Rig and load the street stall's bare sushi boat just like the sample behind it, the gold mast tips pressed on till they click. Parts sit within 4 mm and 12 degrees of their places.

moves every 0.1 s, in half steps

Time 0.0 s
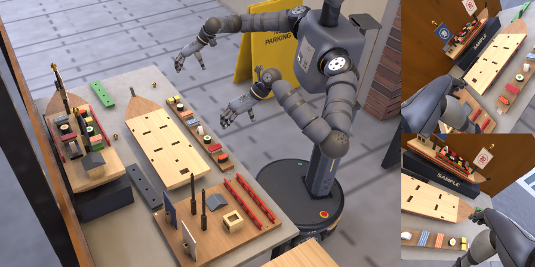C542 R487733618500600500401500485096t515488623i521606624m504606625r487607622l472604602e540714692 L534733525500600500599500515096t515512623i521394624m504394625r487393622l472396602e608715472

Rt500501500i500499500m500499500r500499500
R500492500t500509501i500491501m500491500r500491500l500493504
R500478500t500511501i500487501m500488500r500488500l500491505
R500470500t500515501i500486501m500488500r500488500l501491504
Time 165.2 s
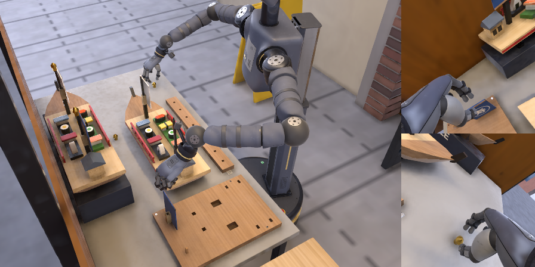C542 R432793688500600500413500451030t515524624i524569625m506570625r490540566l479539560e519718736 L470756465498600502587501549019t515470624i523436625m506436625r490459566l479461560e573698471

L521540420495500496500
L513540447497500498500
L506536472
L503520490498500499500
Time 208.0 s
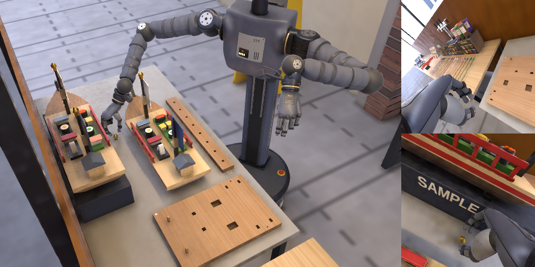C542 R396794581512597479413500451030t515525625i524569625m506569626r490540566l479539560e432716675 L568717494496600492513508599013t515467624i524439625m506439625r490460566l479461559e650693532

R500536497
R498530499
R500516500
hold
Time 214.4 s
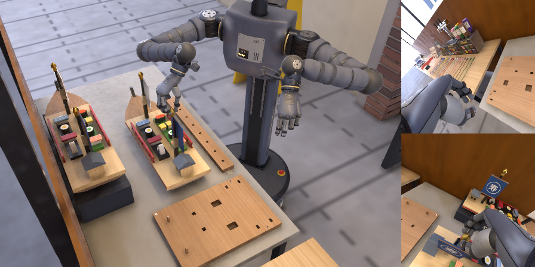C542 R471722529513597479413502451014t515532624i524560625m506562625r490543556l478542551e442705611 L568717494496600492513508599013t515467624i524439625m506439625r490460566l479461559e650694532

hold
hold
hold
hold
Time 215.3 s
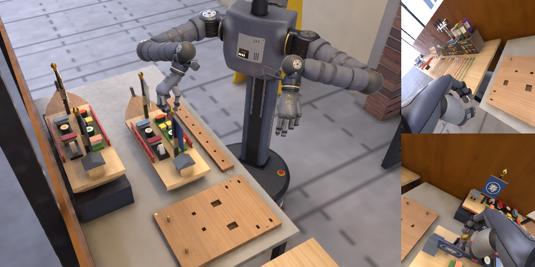C542 R471721529513597479413502451014t515532624i524560625m506562625r490543556l478542551e441705611 L568717494496600492513508599013t515467624i524439625m506439625r490460566l479461559e650693532

R508506481503500500500
R507506485
R502506494
R500508500
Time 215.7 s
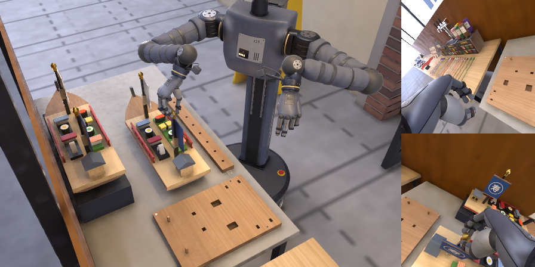C542 R473723526513597481413502451014t515532624i524560625m506562625r490543556l478542551e443705609 L568717493496600492513508599013t515467624i524439625m506439625r490460566l479461559e650694532

R499510502t501517495i498494498
R500512503
R502518501
R500518500
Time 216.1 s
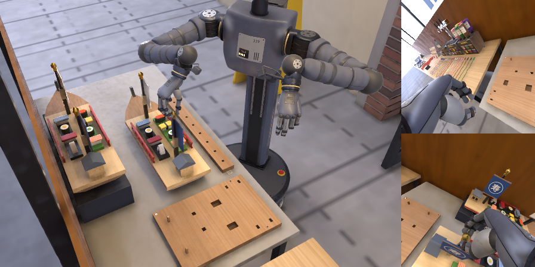C542 R473723527513597480413502451014t516532624i524560625m506561625r490543556l478542551e443706609 L568716494496600492513508599013t515467624i524439625m506439625r490460566l479461559e650693532

Re498498503
hold
hold
hold
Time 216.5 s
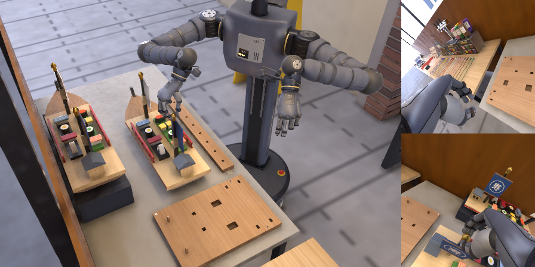C542 R473725527513597481413502451014t516532624i524560625m506561625r490543556l478542551e443705610 L568717494497600492513508599013t515467624i524439625m506439625r490460566l479461559e650694532

hold
hold
hold
Rt500514496i499495499m500493498
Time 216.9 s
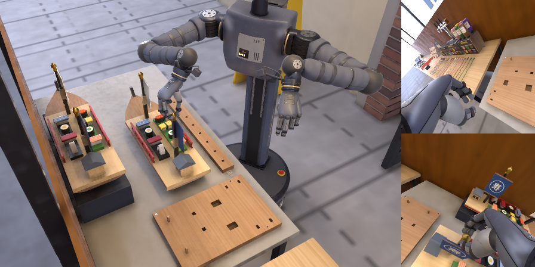C542 R473725527513597481413502451014t516532624i524560625m506561625r490543556l478542551e443705610 L568717494496600492513508599013t515467624i524439625m506439625r490460566l479461559e650693532

Rt500505499i500498500m500497500
Rt500499500i500501500m500501500
Rt500498500i500502500m500502500
Rt500497500i500503500m500503500
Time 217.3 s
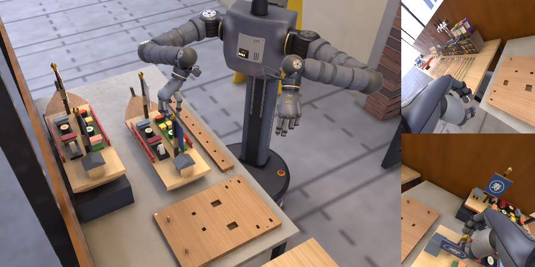C542 R473725527513597481413502451017t516530625i524561625m506562625r490543556l478542551e443705610 L568716494496600492513508599013t515467624i524439625m506439625r490460566l479461559e650693532

Rt500496500i500504500m500504500
Rt500489500i500511500m500511500r500500503l500499501
Rt500483500i500519500m500518500r500500504l501498505
Rt500477500i500525500m500524500r500499504l500498504
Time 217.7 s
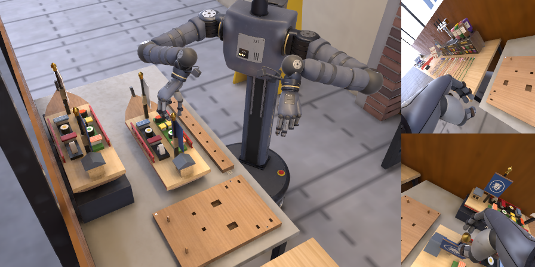C542 R473725527513597481413502451032t516523625i524569625m506570626r490543557l478541551e443705610 L568717494496600492513508599013t515467624i524439625m506439625r490460566l479461559e650693532

Rt499474500i500527500m500526500r500498506l501499506
Rt500475498i499522500m500525500r500499504
Rl501499504
Ri500507498m500508499r500500502l500500502
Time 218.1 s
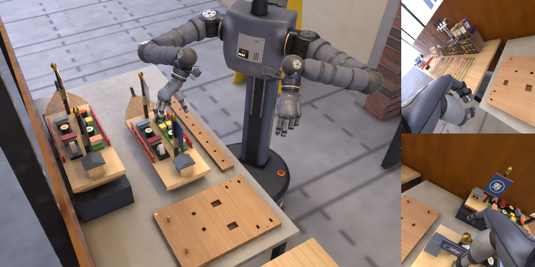C542 R473725527513597481413502451094t515492624i524601626m506602626r490541564l479540558e443705610 L568717494496600492513508599013t515467624i524439625m506439625r490460566l479461559e650693532

Rl500500501
R500502500
R502514497501500508500i500502500r500499501
R505530494502502520500
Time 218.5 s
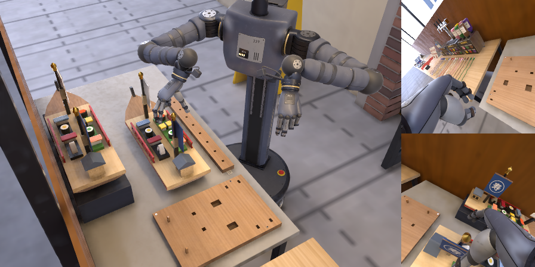C542 R473727526511598481413500451096t515488623i524606624m507606625r490541565l478539559e443706609 L568716494496600492513508599013t515467624i524439625m506439625r490460566l479461559e650693532

R506536492503502522500
R501534493503502522500
R496532495501502521500
R496532495502502520500
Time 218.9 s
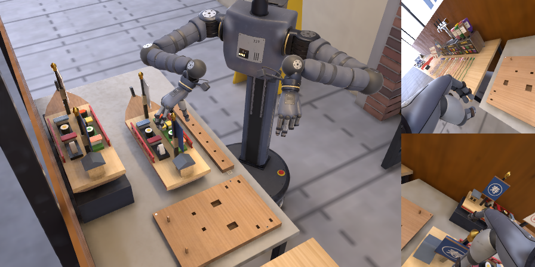C542 R473733525496598483413488452096t515488623i524606624m507606625r490540566l478539559e446707606 L568717493496600492513508599013t515467624i524439625m506439625r490460566l479461559e650693532

R494526495502502520500
R489520494501502521500
R486516495501502521500
R486516495501502521500
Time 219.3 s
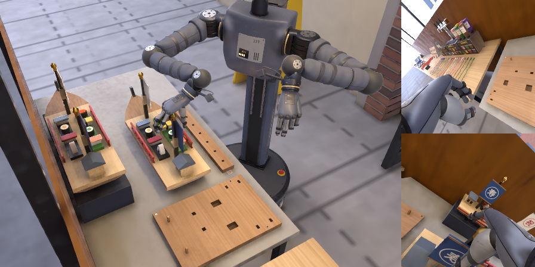C542 R470739524479596485415474454096t515488623i524606624m507606625r490540566l478539559e448708603 L568717494496600492513508599013t515467624i524439625m506439625r490460566l479461559e650693532

R491520498500500513500
R497522500
R499522502
R500520500
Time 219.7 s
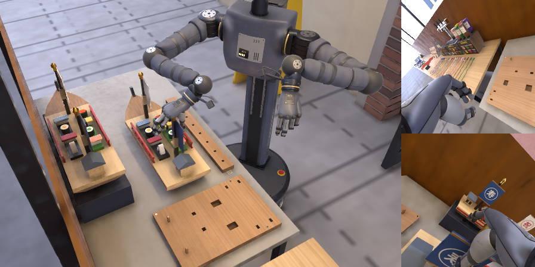C542 R468743523473595485417469454096t515488623i524606624m507606625r490540566l478539559e449710603 L568717494496600492513508599013t515467624i524439625m506439625r490460566l479461559e650693532

R500520500e503504500
R498524499e503506500
R496530499e502510501
R496532499e503512500
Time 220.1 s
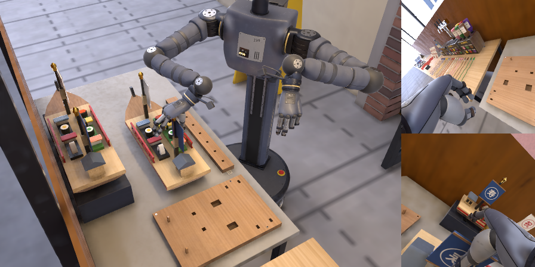C542 R468744523473595484417469454096t515488623i524606624m507606625r490540566l478539559e449710603 L568716494496600492513508599013t515467624i524439625m506439625r490460566l479461559e650693532

hold
hold
R497520500
R499508502
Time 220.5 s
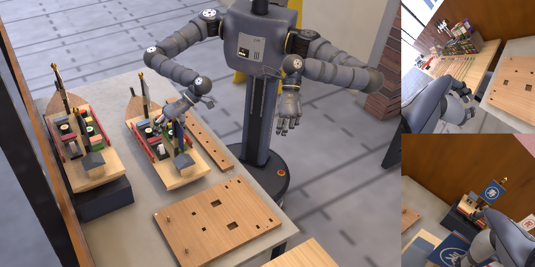C542 R468744523474595484417470454096t515488623i524606624m507606625r490540566l478539559e449710603 L568716494496600492513508599013t515467624i524439625m506439625r490460566l479461559e650693532

R497496500
R500482500
R508474503499500494500
R514472505498498483500
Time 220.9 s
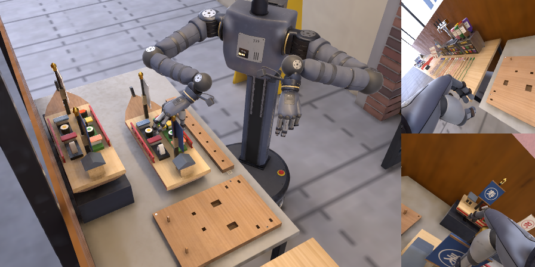C542 R469741523476596485416471453096t515488623i524606624m507606625r490540566l478539559e448709603 L568717493496600492513508599013t515467624i524439625m506439625r490460566l479461559e650693532

R512474507499498479500
R512478507499498479500t500504501i500496501m500495500
R508474506497498478500t500512501i500488501m500488500e489490511
R505470506497498478500i500487501m500488500
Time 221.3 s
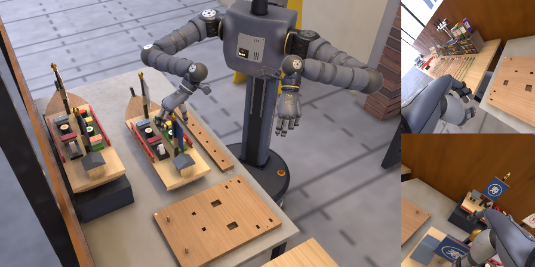C542 R472735525494598483413486452088t516495624i524597626m506598625r490540566l478539559e446708606 L568717494496600492513508599013t515467624i524439625m506439625r490460566l479461559e650693532

R502466507498498480500t499513500i500488500m500488500
R502466507499498479500t499512500i500489500m500488500
R499466507499498479500t500514500i500488500m500488500
R495470506498500480500t500514500i500488500m500488500
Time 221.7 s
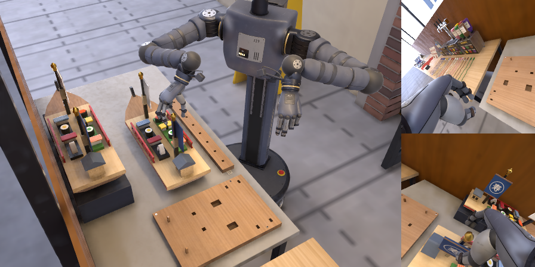C542 R473727526510598481413499451058t515511624i524583626m506584625r490540566l478539559e444706608 L568717494496600492513508599013t515467624i524439625m506439625r490460566l479461559e650693532

R496482505499500489500t500512500i500488500m500488500
R499494502501500496500t500510500i500488500m500488500
Rt500509500i500488500m500488500
Rt500502500i500494500m500495500
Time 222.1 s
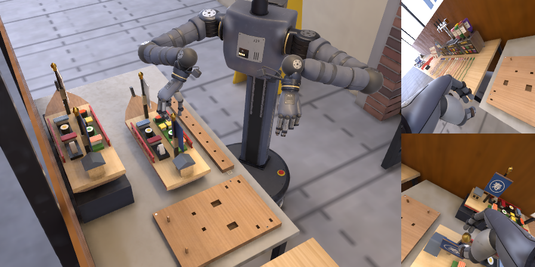C542 R473726527513597481413503451033t515522624i524570626m506571625r490540566l478539559e443706609 L568716494496600492513508599013t515467624i524439625m506439625r490460566l479461559e650693532

Rt500503500i500494500m500495500
Rt500503500i500494500m500495500
Rt500504500
Rt500505500i500494500m500495500
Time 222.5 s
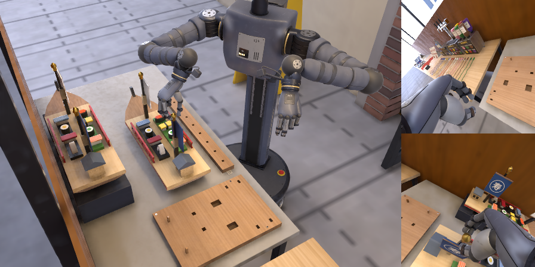C542 R473726527513597481413502451022t515526624i524562626m506564625r490540566l478539559e443706609 L568717494496600492513508599013t515467624i524439625m506439625r490460566l479461559e650693532

Rt500505500i500494500m500495500
Rt500505500i500494500m500495500
Rt500500499i500493500m500497500
Rt500505499i499497499m500498499
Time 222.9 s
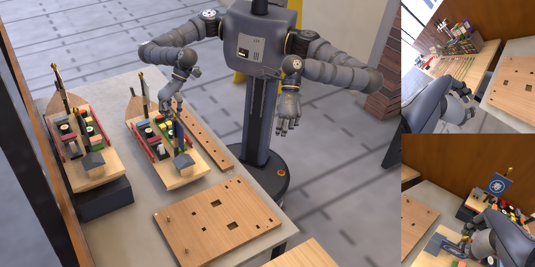C542 R473726527513597481413502451016t515527625i524557626m506560626r490540566l478539559e443706609 L568717494496600492513508599013t515467624i524439625m506439625r490460566l479461559e650693532

Rt501512497i499496498m500496498r500500498l501500498
Rt502519495i498495497m499494497r500500497
Rt502515496m499495497l501500497
Rm499494497r500500497
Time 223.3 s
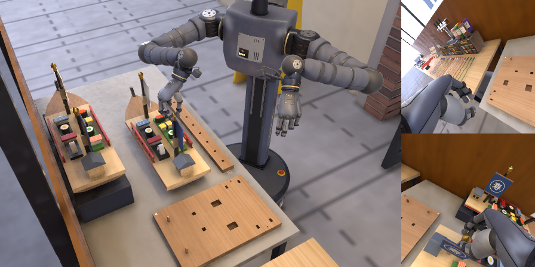C542 R473726527513597481413502451014t515530624i523557626m506561625r490540563l479539557e443706609 L568717494496600492513508599013t515467624i524439625m506439625r490460566l479461559e650693532

R502496501i499493497m500493497r500500497l501500498
R500492500l500500498
R500492500t501514496r500500497l500500498
Rl500500498
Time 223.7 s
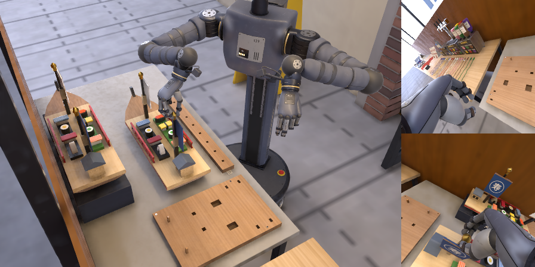C542 R473725527513597481413502451014t515530624i524557625m506560625r490540560l479539554e443705609 L568717494496600492513508599013t515467624i524439625m506439625r490460566l479461559e650693532

Rr500501497l500501498
Rt501515496l500501498
Rr500501498
R500504500
R500508500t501511497i499494498m500494498r500501499l500501499
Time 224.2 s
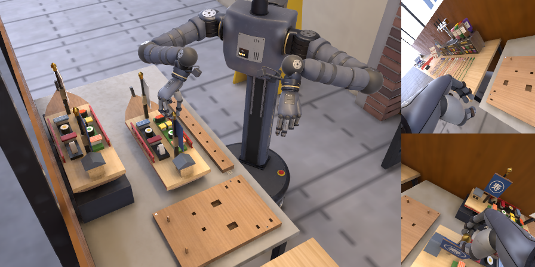C542 R473725526513597481413502451014t515530624i524557625m506561625r490541557l478540552e443706609 L568717494496600492513508599013t515467624i524439625m506439625r490460566l479461559e650693532

Rt500504499i500498499m500498499r500501500l500501500
Rt500499500i500501500m500501500r500500501l500500501
Rt500498500i500502500m500502500l500499501
Rt500497500i500503500m500503500
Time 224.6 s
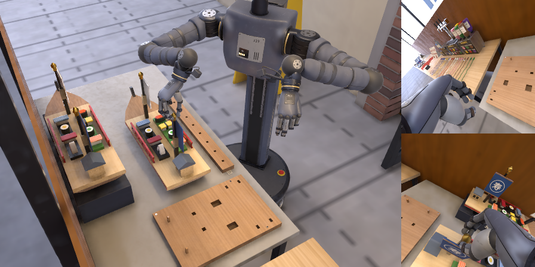C542 R473726526513597481413502451018t515528624i524559625m506563625r490541558l478540553e443706609 L568717494496600492513508599013t515467624i524439625m506439625r490460566l479461559e650693532

Rt500496500i500504500m500504500
Rt500496500i499509500m500505500r500499503l501499502
Rt500499500r500499504l501499504
Rl501499503
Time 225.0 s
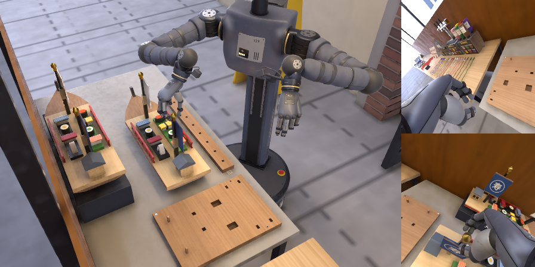C542 R473726526513597481413502451028t515525624i524567625m506568625r490540561l479539555e443706609 L568717494496600492513508599013t515467624i524439625m506439625r490460566l479461559e650693532

hold
R499496502r500500502l500500502
R499480502
R500460503500498500500r500500502
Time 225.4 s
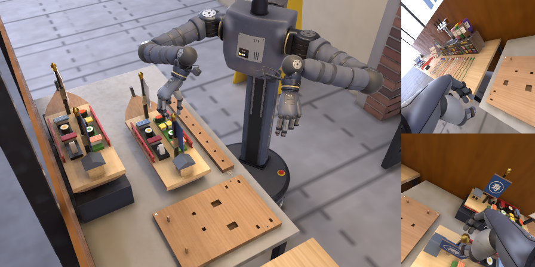C542 R473723527513597481413502451028t515525624i523568625m506568625r490540563l478539557e443705609 L568717494496600492513508599013t515467624i524439625m506439625r490460566l479461559e650693532

R496452515502494501500r500500502l500500502
R488454531502488504500r500500502e480462525
R477466558505482506500r500500502e460458558 Le499500502
R468480584507478508500t500496500i500504500m500504500e451472579
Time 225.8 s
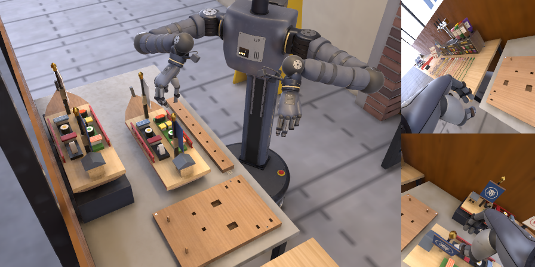C542 R469715536511598485418501442028t515525624i523568625m506568625r490540566l478539559e439697615 L568717494496600492513508599013t515467624i524439625m506439625r490460566l479461559e650692532

R462490597507474508500t500488500i500512500m500513500
R462490597507474508500t500484500i500515500m500516500
R464498599507474508500i500512500
R465498597507474508500
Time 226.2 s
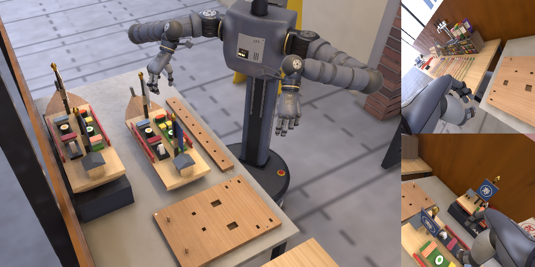C542 R461713558507599491431499427058t515510624i523583625m506584625r490540566l478539559e430697636 L568717494496600492513508599013t515467624i524439625m506439625r490460566l479461559e650693532

R464496596509474507500t500498500
R464496596509474507500
R466498593507476508500
R469498585507478508500e506488613
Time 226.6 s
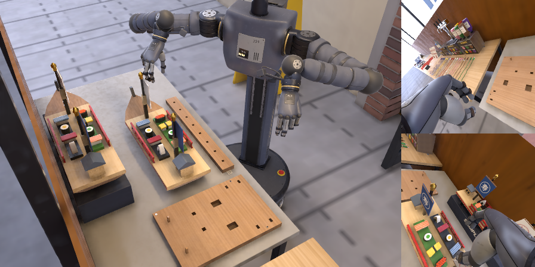C542 R453713579502600498446499416060t515509624i523584625m506584625r490540566l478539559e427697661 L568717494496600492513508599013t515467624i524439625m506439625r490460566l479461559e650693532

R475498564505484506500
R484498543503488502500
R492500519
hold
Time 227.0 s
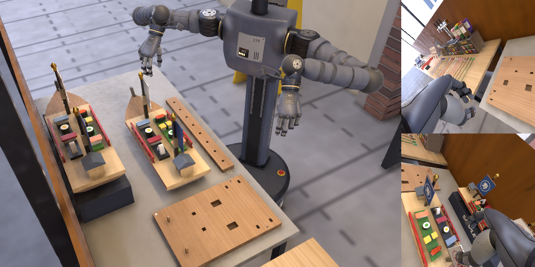C542 R450712587500600500453500412060t515509624i523584625m506584625r490540566l478539559e429695676 L568717494496600492513508599013t515467624i524439625m506439625r490460566l479461559e650693532

hold
hold
hold
hold
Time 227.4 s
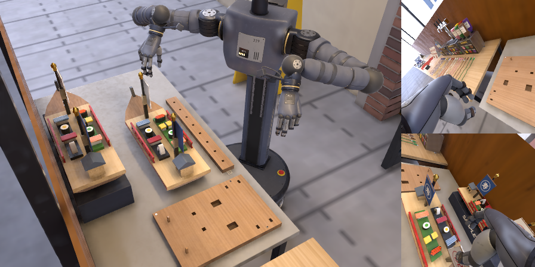C542 R450712587500600500452500412060t515509624i523584625m506584625r490540566l478539559e429695676 L568717494496600492513508599013t515467624i524439625m506439625r490460566l479461559e650693532

hold
R500500500
hold
hold
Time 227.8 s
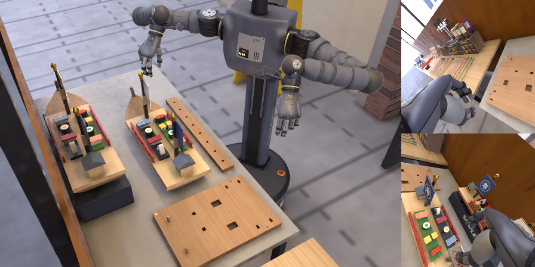C542 R450712587500600500452500412060t515509624i523584625m506584625r490540566l478539559e429695676 L568717494496600492513508599013t515467624i524439625m506439625r490460566l479461559e650693532

done
